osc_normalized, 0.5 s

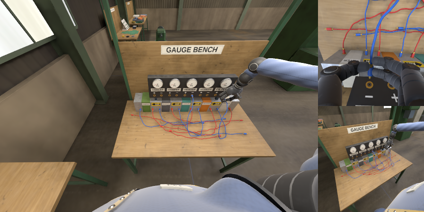R 716 -686 229, 18 -2 -98, 14 99 1, 4, tips 0 -14 159, 15 11 160, -15 14 161. Base. Camera 135 -22 884, 67 -9 -73, -14 -99 -1

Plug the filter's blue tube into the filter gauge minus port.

[0.080, -0.009, 0.013, -0.011, 0.002, 0.020, 1.00, 0.000, 0.000, 0.000, 0.000, 0.000, 0.000, 0.000, 0.000, 0.000, 0.000, 0.000, 0.000]
